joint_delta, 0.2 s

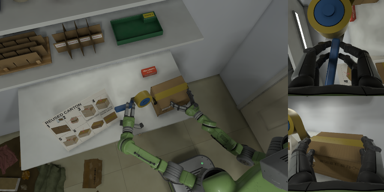R joints -35 -30 58 86 -21 -41 129, 583 61 212, 95 29 -10, 29 -96 0, 126, tips 18 -74 146, 18 74 147, -18 77 146, -18 -72 148. L joints 43 -8 70 54 95 -87 -43, 624 396 262, 91 -39 -17, -10 21 -97, 15, tips 17 15 145, 18 -17 147, -18 -19 147, -18 12 145. Torso joints 655. Base. Camera 202 477 1335, 39 -16 -91, -36 -93 1

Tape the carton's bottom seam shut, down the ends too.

R502501497494503500499500t500499500i500500500m500497501r500500501 L503502478491520509481485t501475487i500537477m500537479r500471485 B500500500
